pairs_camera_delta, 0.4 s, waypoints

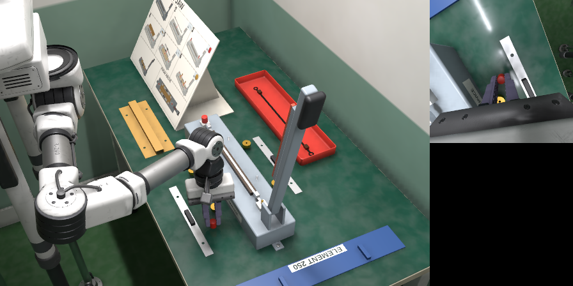R -5 191 1292, 7 85 53, -98 15 -11, 16. Base. Camera 1055, -3 -73 -69

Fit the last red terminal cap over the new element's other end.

position x=+5 y=-54 z=-49 rotation rx=+0.0 ry=+0.0 rz=+0.1 grip=-7
